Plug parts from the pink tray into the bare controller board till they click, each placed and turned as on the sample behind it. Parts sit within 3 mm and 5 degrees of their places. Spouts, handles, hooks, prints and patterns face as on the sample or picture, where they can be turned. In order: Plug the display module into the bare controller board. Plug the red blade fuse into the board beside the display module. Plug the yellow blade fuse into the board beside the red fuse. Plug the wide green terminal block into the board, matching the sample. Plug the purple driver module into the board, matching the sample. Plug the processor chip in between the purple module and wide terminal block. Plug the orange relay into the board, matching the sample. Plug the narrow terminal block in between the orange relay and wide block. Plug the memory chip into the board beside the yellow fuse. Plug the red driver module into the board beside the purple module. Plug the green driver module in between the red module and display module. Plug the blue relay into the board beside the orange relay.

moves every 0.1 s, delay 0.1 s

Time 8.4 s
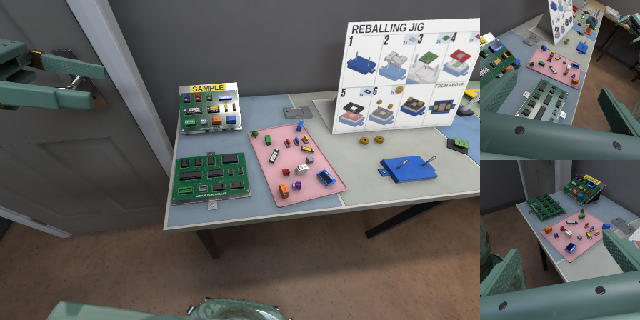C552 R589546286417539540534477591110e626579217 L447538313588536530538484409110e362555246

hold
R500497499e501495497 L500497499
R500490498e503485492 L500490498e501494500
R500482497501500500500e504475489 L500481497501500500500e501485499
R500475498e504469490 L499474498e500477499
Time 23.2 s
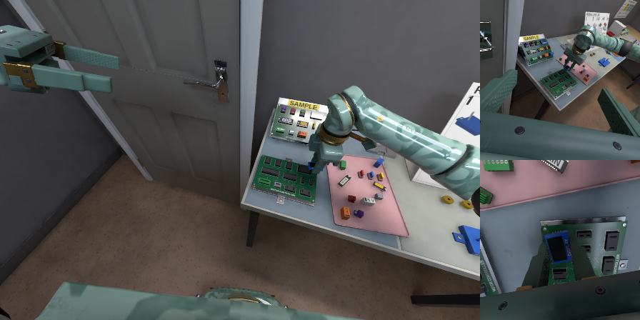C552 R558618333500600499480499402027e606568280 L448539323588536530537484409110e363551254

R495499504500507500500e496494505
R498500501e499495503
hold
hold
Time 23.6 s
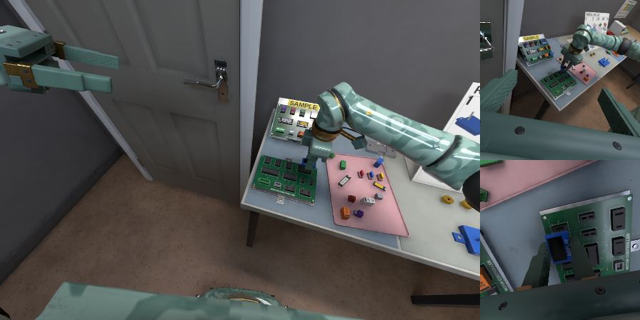C552 R555618336500600500468500405027e603565283 L448539323588536530537484409110e363551254

hold
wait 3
R499501499
R498503498
R498506498
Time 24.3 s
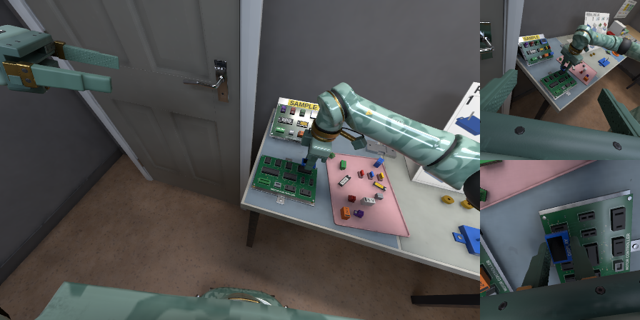C552 R554619336500600500468500405027e603565283 L448539323588536530537484409110e363551254

R499506499
R499505500
R499503500
hold
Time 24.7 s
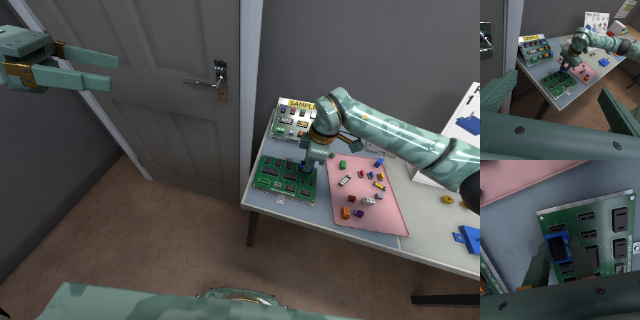C552 R554621336500600500468500405027e603567283 L448539323588536530537484409110e363551254

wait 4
R501499499
hold
hold
hold
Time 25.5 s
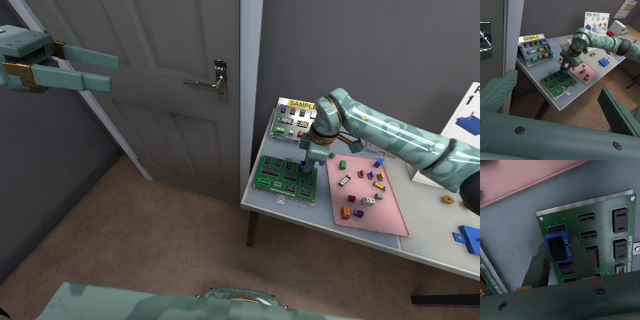C552 R554621336500600500468500405027e603567283 L448539323588536530537484409110e363551254

R499502500
R499504500
R500503499
hold
R500501500
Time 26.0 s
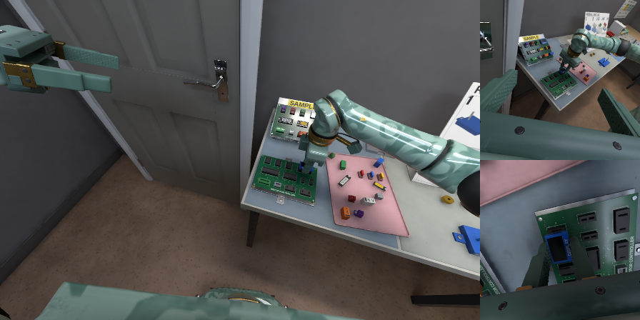C552 R554622336500600500468500405027e602567283 L448539323588536530537484409110e363551254

R500503500
R500505499
R500508499
R500510499
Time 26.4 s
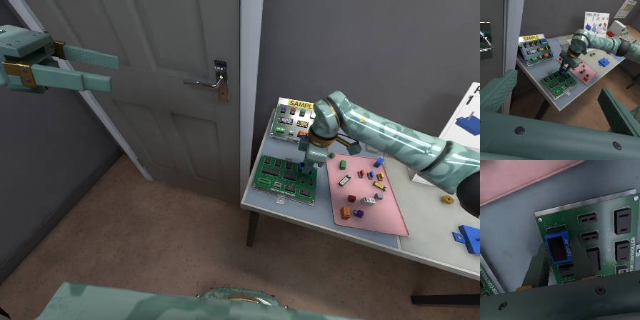C552 R554623336500600500468500405027e602568283 L448539323588536530537484409110e363551254

R500513499e500503499
R500513499e500501500
R500513499e500501499
R500512499e499503499
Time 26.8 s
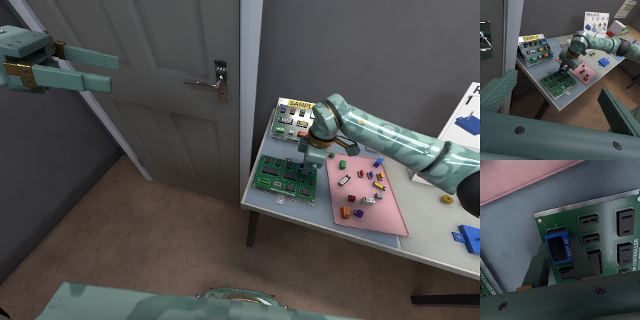C552 R554625336500600501468501405027e602568283 L448539323588536530537484409110e363551254

R500511499e500504498
R500507499
R500503499
R500500499
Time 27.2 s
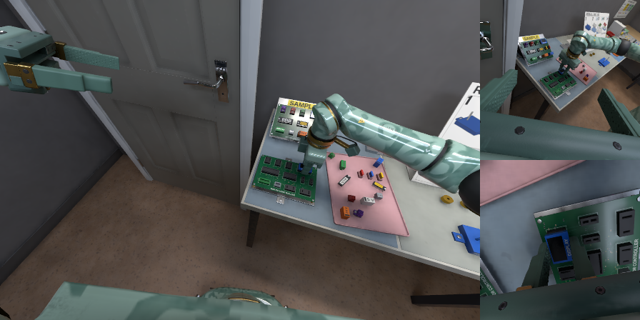C552 R554625336500600501468501405027e603567283 L448539323588536530537484409110e363551254

R500498499
hold
hold
R500498499500500500510
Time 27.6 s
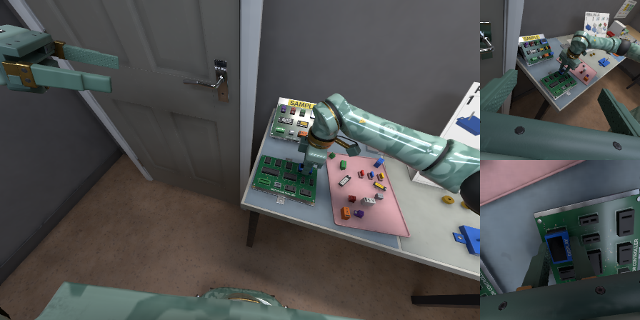C552 R554624336500600500468500405027e603567283 L448539323588536530537484409110e363551254

R500498499500500500508
hold
hold
R500498500
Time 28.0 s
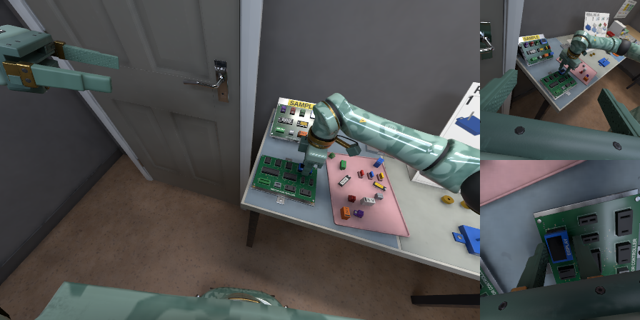C552 R554624336500600500468500405035e603566283 L448539323588536530537484409110e363551254

R500495500
R506492499
R517490498500499500500
R532491497500498500500
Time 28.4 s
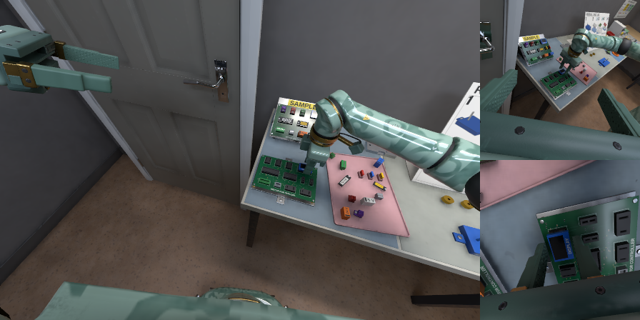C552 R556622335500600500468500405035e604565283 L448539323588536530537484409110e363551254

R548495497500496500500
R559498497499495500495
R565500496499495500500
R563501496500495500500
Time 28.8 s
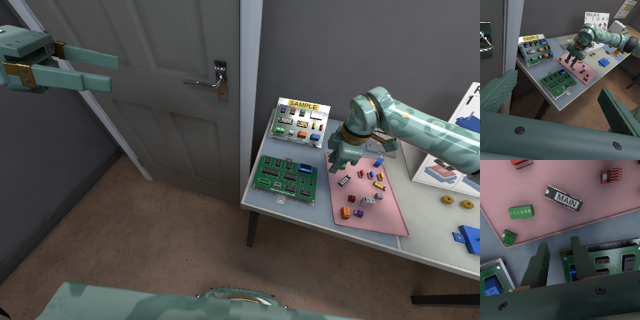C552 R577620334500600500474500404030e614562275 L448539323588536530537484409110e363551254

R557502496500496500500
R545503497500497500500
R529503498
R514502499500499499500
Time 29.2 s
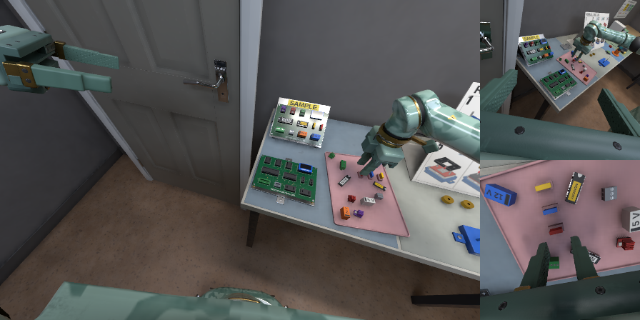C552 R599621332499600500479500402030e622559265 L448539323588536530537484409110e363551254

R505501500
R501500500
hold
hold
R499505500
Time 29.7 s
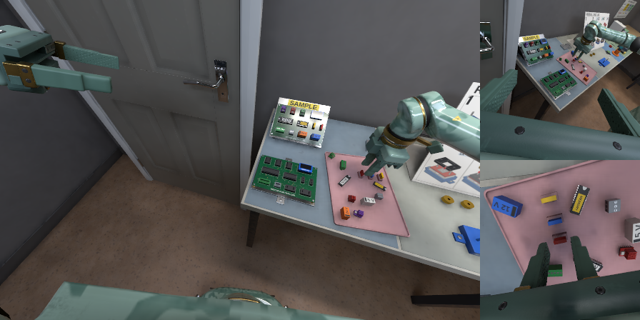C552 R601621332500600500480500402030e623558264 L448539323588536530537484409110e363551254

R498510500
R498512500
R499511500
R500508499
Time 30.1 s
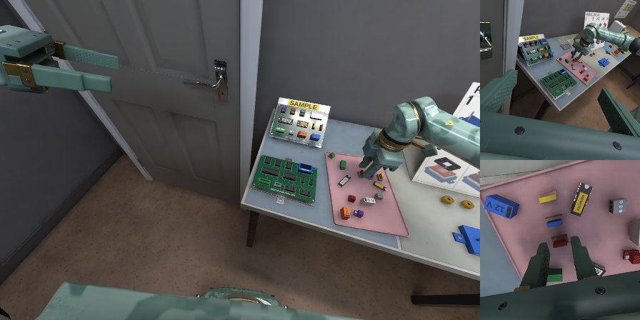C552 R601626333500600500480500402030e622561265 L448539323588536530537484409110e363551254

R500504500
R500501500
R500500500500499500470
hold
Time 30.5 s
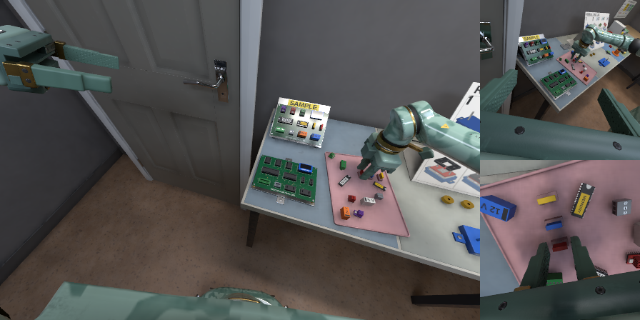C552 R601627333500600500480500402030e622561265 L448539323588536530537484409110e363551254

hold
hold
R499498499
R500494499
R499489499
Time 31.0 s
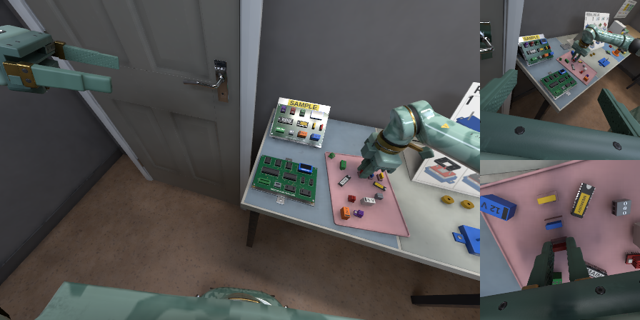C552 R601627332500600500480500402018e622561265 L448539323588536530537484409110e363551254

R492484498500501500500
R481481496500502500500
R464482492500503500500
R449486489500505500500
